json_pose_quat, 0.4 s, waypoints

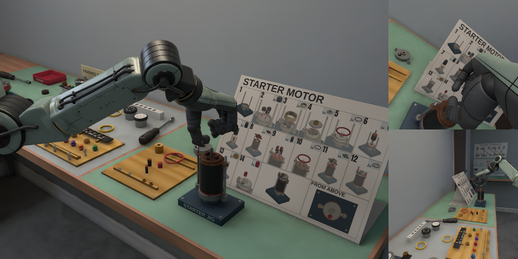R 710 135 164, 8 9 -99, 66 74 12, 3, tips 22 40 130, 24 72 131, 8 52 89, -14 48 80. Base. Camera 764 -689 580, -10 90 -42, 99 11 -1
{"arm": {"position": [0.710, 0.135, 0.164], "rotation": [0.023, 0.353, 0.934, 0.058], "gripper": 0.003, "thumb": [0.022, 0.040, 0.130], "index": [0.024, 0.072, 0.131], "middle": [0.008, 0.052, 0.089], "ring": [-0.014, 0.048, 0.080]}, "base": [0.000, 0.000, 0.000]}

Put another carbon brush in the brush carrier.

{"arm": {"position": [0.666, 0.170, 0.164], "rotation": [0.033, 0.474, 0.878, 0.060], "thumb": [0.023, 0.041, 0.129], "index": [0.024, 0.071, 0.131]}, "base": [0.000, 0.000, -0.001]}
